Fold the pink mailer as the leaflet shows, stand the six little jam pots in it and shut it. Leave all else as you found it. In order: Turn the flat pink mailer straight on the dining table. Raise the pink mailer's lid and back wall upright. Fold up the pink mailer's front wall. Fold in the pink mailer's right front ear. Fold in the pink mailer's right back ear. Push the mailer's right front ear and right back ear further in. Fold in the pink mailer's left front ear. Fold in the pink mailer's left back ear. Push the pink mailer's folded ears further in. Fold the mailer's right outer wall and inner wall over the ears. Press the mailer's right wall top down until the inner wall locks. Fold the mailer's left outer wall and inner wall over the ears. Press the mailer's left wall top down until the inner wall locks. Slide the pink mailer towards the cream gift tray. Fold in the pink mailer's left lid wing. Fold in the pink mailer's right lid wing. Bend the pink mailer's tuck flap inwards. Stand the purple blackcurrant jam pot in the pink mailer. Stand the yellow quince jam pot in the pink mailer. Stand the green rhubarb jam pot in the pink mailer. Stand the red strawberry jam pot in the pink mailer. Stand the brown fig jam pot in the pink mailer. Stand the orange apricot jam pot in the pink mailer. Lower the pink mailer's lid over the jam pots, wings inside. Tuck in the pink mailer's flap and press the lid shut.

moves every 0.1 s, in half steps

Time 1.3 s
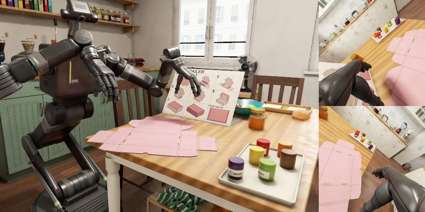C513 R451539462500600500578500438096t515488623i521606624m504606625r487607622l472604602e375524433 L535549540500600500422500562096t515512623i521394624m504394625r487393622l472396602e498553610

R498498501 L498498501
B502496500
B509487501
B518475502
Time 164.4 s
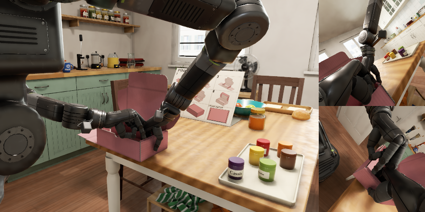C513 R496581440510599514413502549003t514540622i521559624m501556622r487555620l473559609e539483370 L487567431563575520428566478000t521456580i517452624m506456575r490460566l478461559e370536453

hold
hold
Rt499517493i500491497m499488493r500498499
Rt498512495i500494498m498490495 Li500501500
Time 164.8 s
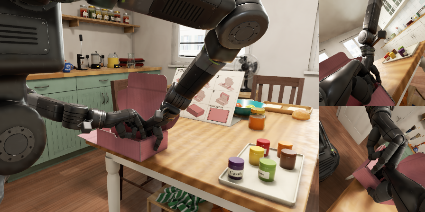C513 R497581440511598514413502550004t516540622i522559624m506557622r487555621l473559609e539482371 L487567432563576520428566479000t521456580i517452624m507456575r490460566l478461559e370536453

Rt498509497i500496499m498492497r500499499
Rt499507498i500497499m499494498 Lm500501498
Rt499506499m499495499 Li500499500
Rt499505499m500496499r501500500
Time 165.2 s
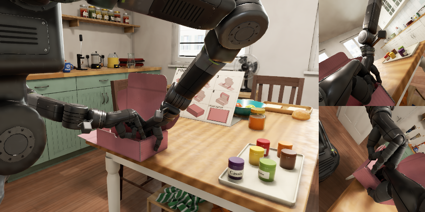C513 R497581440511598514413502549005t515539623i522560624m504557623r487556620l473559609e539482371 L487568432562576520428565478000t521456580i517453624m507456574r490460566l478461559e370536453

Rr500501500
Rt499504498i500498499m500497499 Lm499501499
hold
Rt500503499i499498500m500498500r500501501 L501512502i499497501
L501516502
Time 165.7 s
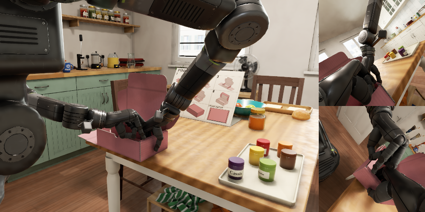C513 R497581440510598514413502549006t515539623i521561624m504558623r487557621l473559609e539483371 L488568432562576519427565478000t521456580i517454624m506457574r490460566l478461559e370536453

Rt500502500 L501520502i499496501
Ri500497499 L501522502
L501522502m501500500
Rr500499500 Li499497501
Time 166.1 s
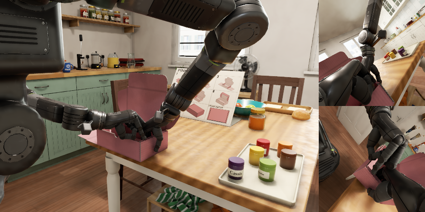C513 R497582440511598514413502549006t515539623i521561625m504558624r488558621l473559609e539483371 L487568431563575519428566478000t521456580i517452625m506457574r490460566l478461559e370536452

hold
Li500499500
Li500501500
Rt500504499m500496499l500499500 L502518507i500501500
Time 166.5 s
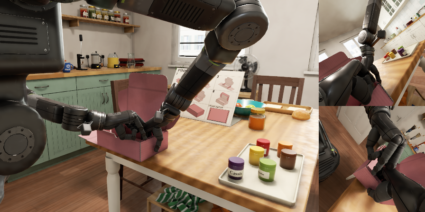C513 R497582440511598514413502550006t515538623i521561624m504558624r488557621l473559609e539483371 L487569431563575520428566479000t521456580i517449625m506457574r490460566l478461559e370536452

Li500499500
Rt500503499m500497499 L502516507i500501500
R496494501t500501500i500499500m500499500 L502504507i500503499
R493492502501502498500t500499500i500501500m500501500r500501500l500501500 L502490507
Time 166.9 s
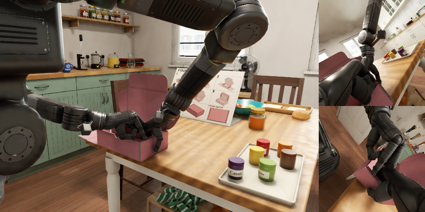C513 R497582440510599513413502550006t514538623i521561625m504558624r488557621l473558609e539483371 L487568431563576519428566479000t521456580i517449625m506457574r490460566l478461559e370536452

Rt500499500i500502500m500502500r500502500l500503500 L500476506i501504499
Rt500498500i500502500m500502500r500503500l500503500 L496466507
Rt500498500i500502500m500502500r500503500l500504500 L476464510i500501500
Rt500493500i500506500m500506500r500507500l500507500 L452466513
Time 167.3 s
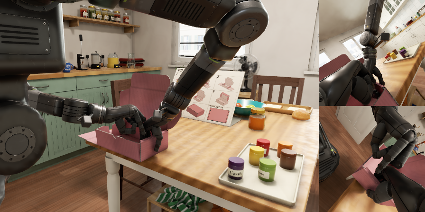C513 R496581440511598514414503550014t515534624i521564625m503561625r488560621l473561609e538481372 L486563433561577519427564478000t521456580i518453624m507457574r490460566l478461559e369534455

Rt500488500i500511500m501511500r500510500l499512500 L427466522i500499500
R498498499t500487499i500512500m501512500r500510500l500510500 L408464529
Rt500493500i500509500m500506500 L399464537
Rt500498500i500505500m500500501 L398466543499502502500i500501500
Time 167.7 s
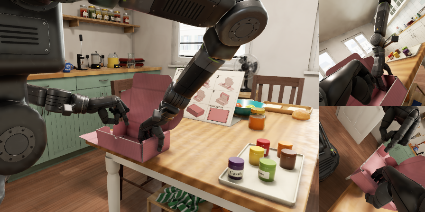C513 R496581440511598514414503550039t515521624i521578625m504573625r488571621l473573609e538481373 L470557438561577519427564478000t521456580i518452624m507457574r490460566l478461559e353526460

Rt500501501 L403472553498504506500i500502500
Ri500497500 L409478563497504510500i499500500
Ri500494500m500498500 L412482572497504510500i500499500
Ri500493501 L414482573497506510500
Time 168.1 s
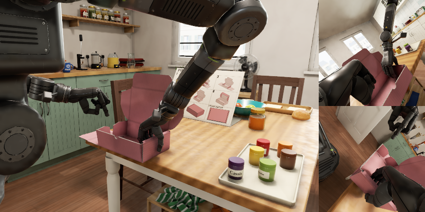C513 R496581440511598514414503550037t515522625i521576625m504572626r487572621l473573609e538481373 L452552450558580516423560479000t521456580i517453624m507457574r490460566l478461559e334509465

L415482575497506510500
Ri500496500 L416482573497506512500i500501500
L417482571497504512500i500502500
Rm500501500 L420482566497504510500i500501500
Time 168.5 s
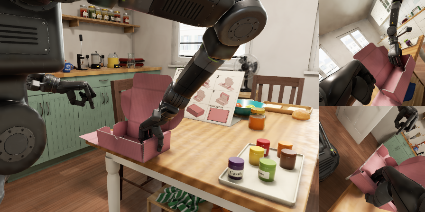C513 R496581440511598514414503550035t515522625i521572626m504571625r487572621l473573609e538481372 L435549464553584513418554481000t521456580i517453624m507457574r490460566l478461559e320489464

L434486556498504508500i500499500
Ri500498500 L452490542498504508500
L475494522
Ri500497500
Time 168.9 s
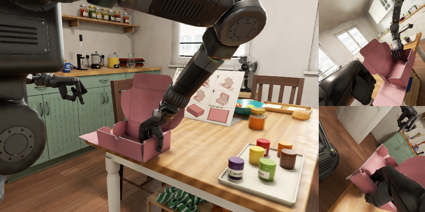C513 R496581440511598514414503550035t515522625i521572626m504572626r487572621l473573609e538481373 L425547473549587510415550482000t521456580i518454624m507457574r490460566l478461559e314478461

Rt501501499i500497499 Li500498501
hold
hold
Rt500502500 Li499499500
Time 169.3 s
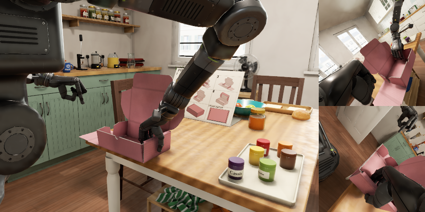C513 R496581440511598514414503550035t515521624i521570625m504572626r487572621l473573609e538481373 L425547473549587510415550482000t521456580i518453624m507457574r490460566l478461559e314478461

Ri500499500
Rt500503500 L503498497
hold
hold
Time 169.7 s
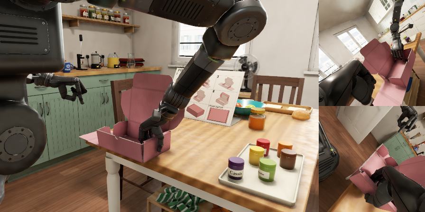C513 R496581440511598514414503550035t515522624i521571625m504572626r487572621l473573609e538481373 L425547473549587510415550482000t521456580i518454624m507457574r490460566l478461559e314478461

Ri499499500
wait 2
Ri500499500
Rt500503500 Lt500500502i499495501m500499501
Lt499501516i498483504m499499512r500501505l500500501
Lt497518538i499461505m498490532r499499524l501503514
Lt495546540i502454502m498462546r498473549l499490539
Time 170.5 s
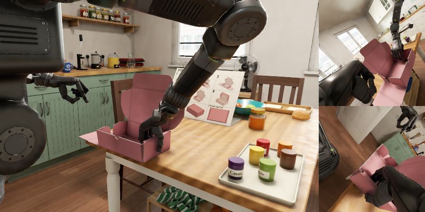C513 R496581440511598514414503550034t515523625i520571626m504572626r487572621l473573609e538481372 L425547473549587510415550482010t519465610i516428629m505452599r489461584l478464570e314478461

Ri501499500 Lt496550524i503458497m498441536r498445548l495456546
Ri501499499 Lt498537505i504475495m500450516r499438526l494434525
Rt500502499 Lt499516498i503488497m500477501r500466505l496452503
Lt500506498m500491499r500484498l499476493
